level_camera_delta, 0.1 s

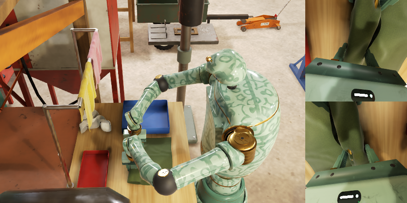R -88 1218 993, 1 99 -14, -100 1 -1, 54. L -85 1218 881, 1 99 14, 100 -1 1, 52. Base. Camera 1235, 0 66 75, 100 0 0

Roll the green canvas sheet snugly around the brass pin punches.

R500499500 L500499500 B500500500
